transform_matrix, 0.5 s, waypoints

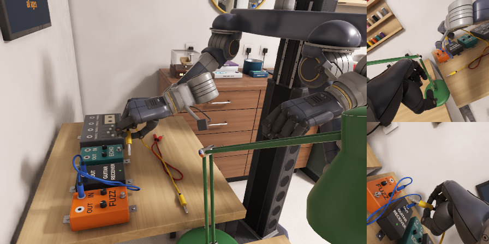R 582 25 167, 42 -40 -81, 90 10 41, 2, tips 18 35 106, 18 58 107, 7 45 62, -10 43 56, -22 42 51. L 325 281 221, 20 -24 -95, -93 25 -26, 14, tips 17 -26 106, 17 -68 108, 6 -43 74, -10 -40 66, -21 -39 59. Base. Camera 760 566 475, -50 -76 -42, -85 53 6
right matrix: 0.088 0.905 0.417 0.582 0.909 0.098 -0.404 0.025 -0.407 0.414 -0.814 0.167; gripper: 0.002; thumb: 0.018 0.035 0.106; index: 0.018 0.058 0.107; middle: 0.007 0.045 0.062; ring: -0.010 0.043 0.056; little: -0.022 0.042 0.051
left matrix: -0.302 -0.932 0.201 0.325 -0.938 0.253 -0.236 0.281 0.169 -0.260 -0.951 0.221; gripper: 0.014; thumb: 0.017 -0.026 0.106; index: 0.017 -0.068 0.108; middle: 0.006 -0.043 0.074; ring: -0.010 -0.040 0.066; little: -0.021 -0.039 0.059
base: 0.000 0.000 0.000

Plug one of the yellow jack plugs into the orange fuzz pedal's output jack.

right matrix: -0.190 0.769 0.611 0.631 0.606 0.581 -0.543 0.043 -0.772 0.267 -0.576 0.178; gripper: 0.000; thumb: 0.019 0.048 0.099; index: 0.021 0.046 0.101; middle: 0.007 0.044 0.063; little: -0.021 0.041 0.051
left thumb: 0.017 -0.026 0.107; index: 0.017 -0.067 0.108; middle: 0.006 -0.043 0.075; ring: -0.010 -0.040 0.067
